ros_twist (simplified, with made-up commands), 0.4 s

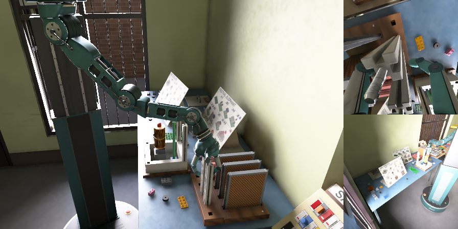R 465 402 924, 0 0 -100, -90 -43 0, 43, tips 0 -30 152, 26 15 152, -26 15 152. Base. Camera 1077 -81 1565, -79 42 -44, 47 88 -1

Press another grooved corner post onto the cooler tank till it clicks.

twist: {linear: {x: 0.000, y: 0.000, z: -0.002}, angular: {x: 0.00, y: 0.00, z: 0.00}}
gripper: {position: 0.026}
thumb: {thumb_x: 0.000, thumb_y: 0.024, thumb_z: 0.000}
index: {index_x: -0.020, index_y: -0.012, index_z: -0.001}
middle: {middle_x: 0.020, middle_y: -0.013, middle_z: -0.001}
cmd_vel: {linear: {x: 0.000, y: 0.000}, angular: {z: 0.000}}
